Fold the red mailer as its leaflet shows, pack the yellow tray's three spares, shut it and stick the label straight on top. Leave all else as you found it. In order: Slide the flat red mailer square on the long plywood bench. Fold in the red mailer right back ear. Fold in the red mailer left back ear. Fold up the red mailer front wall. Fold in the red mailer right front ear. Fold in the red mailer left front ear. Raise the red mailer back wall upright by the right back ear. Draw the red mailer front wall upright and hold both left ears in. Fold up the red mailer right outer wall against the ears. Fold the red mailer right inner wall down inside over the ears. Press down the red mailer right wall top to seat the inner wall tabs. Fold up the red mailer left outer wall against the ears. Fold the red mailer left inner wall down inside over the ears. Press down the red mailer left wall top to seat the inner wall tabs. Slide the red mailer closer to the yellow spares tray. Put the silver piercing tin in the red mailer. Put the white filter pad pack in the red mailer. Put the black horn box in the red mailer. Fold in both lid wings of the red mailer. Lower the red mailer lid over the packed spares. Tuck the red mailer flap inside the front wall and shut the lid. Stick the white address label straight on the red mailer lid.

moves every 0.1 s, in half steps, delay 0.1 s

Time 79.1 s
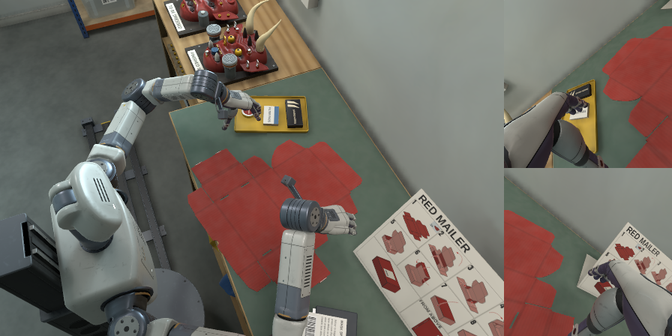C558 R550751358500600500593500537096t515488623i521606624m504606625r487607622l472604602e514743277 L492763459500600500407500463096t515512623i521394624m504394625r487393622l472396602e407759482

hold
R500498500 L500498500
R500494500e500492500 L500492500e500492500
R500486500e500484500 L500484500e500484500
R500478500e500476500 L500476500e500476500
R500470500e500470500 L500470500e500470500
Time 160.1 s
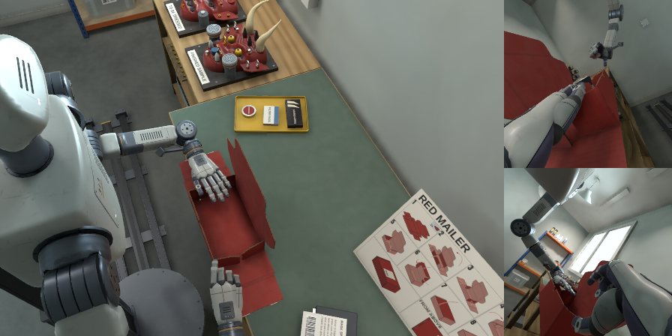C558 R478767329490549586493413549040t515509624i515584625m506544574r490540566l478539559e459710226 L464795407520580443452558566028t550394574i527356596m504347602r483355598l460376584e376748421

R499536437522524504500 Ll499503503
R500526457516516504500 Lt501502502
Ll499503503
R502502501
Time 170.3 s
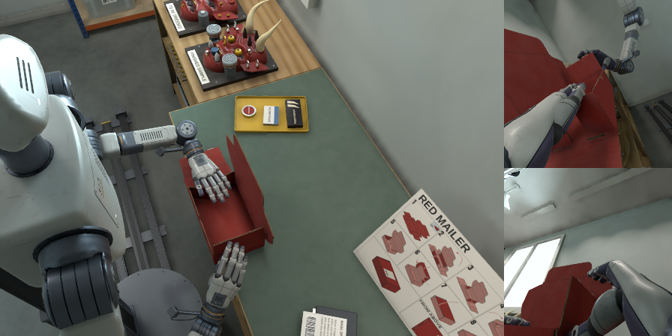C558 R483766347522501597527404494096t516489623i521603625m504604626r487605622l472602603e442738248 L464795407518580443451557566028t548394575i527356596m504347602r483355598l460378585e376748421

Rt500502500 L498510499498500506500
Rt501504501 L496510499
L496510499t502501501
Rt501504501 Ll499502503
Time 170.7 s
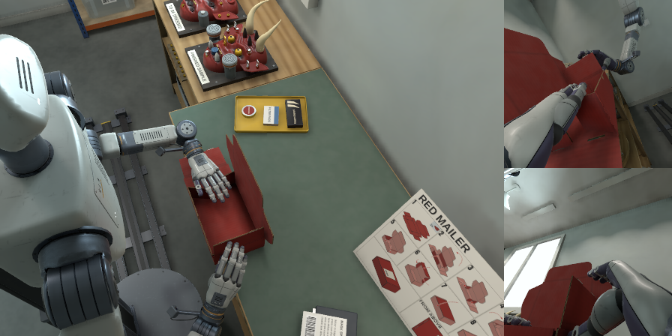C558 R483766347522501597527404494096t515491623i521603625m504604626r487605622l472602603e442738248 L463794406517580443450557565029t551395575i527356596m504347602r483355598l460377585e375748421

Lt500501500
Ll499504504
Rt502504501 Lt499500500l499501501
Rt502502501 Lt502500500
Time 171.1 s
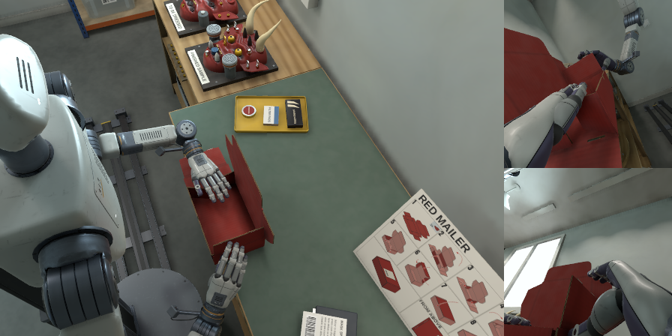C558 R483766347522501597527404494095t515493624i521603625m504604626r487605622l472602603e442738248 L463794406518580443451557565029t551396575i527356596m504347602r483355598l460379588e375748421

Rt501503501i500499500m500498499r500497500l500498501 Lt503501500
R501506503t500501501i500497500m500496500r500496500 L500512500t501500500
R500512504t500503501m500496500r500496500l500496502 Lt499500500
R500516506t500503500m500495500r500496500 L500512500t500500501l500501500
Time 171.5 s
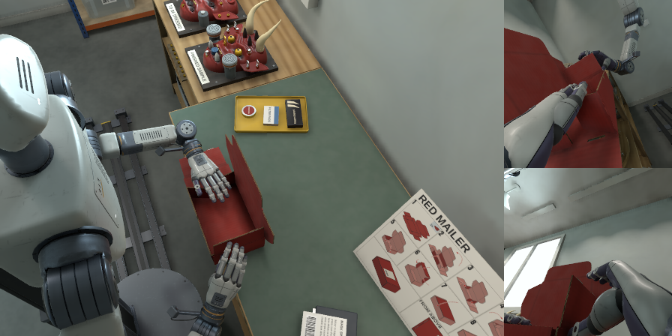C558 R483767347522500597527404494088t514495625i520596627m504601625r488601622l473598606e442738249 L463794406517580443450557566029t553395574i527356596m504347602r483355598l460378586e375748422

R500516506i501500499m500496500r500495500l500498501 Lt499500501l500500499
R500516506499498502500t501501499i501499498m500495500
R500518506t502499500i500507498m500499500r500497500 Lt498500501l499500499
R500518506t502504501i500505499m500498500r500497500l500499500 L500512500l499500499
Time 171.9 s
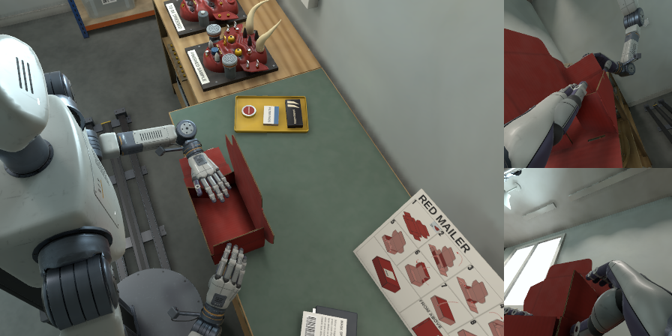C558 R483770348522501598528404495081t513500625i521595626m504596625r488596622l473596607e442739251 L463794407518580443451557566029t553395574i527356596m504347602r483355598l461378586e376748422

R500516506t502507501i500501500m500497500r500496500l500498501 Ll499500498
R499516508498500499500t503509500i500495501m500496500 Ll499500498
R501516509t502507500i500495501 Ll499500498
R501512507t502506500i500497500m500497500r500498500l500498501 Ll499500497
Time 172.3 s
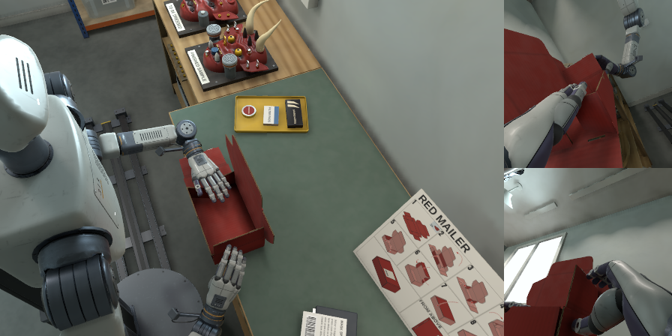C558 R483773348522502598527404496070t513509625i521595627m504592625r488593622l473594607e442740252 L463794407518580443451557566029t552395574i527356596m504347602r483355598l461378586e376748422

Rt502505500i500496500m500496500r500497500l500497501 Ll498500497
Rt502504500i500496500m500496500 Ll499501499
Rt501505499i500496499m500496499 Ll499500498
Rt501505499i500496499m500496499 Ll499500500
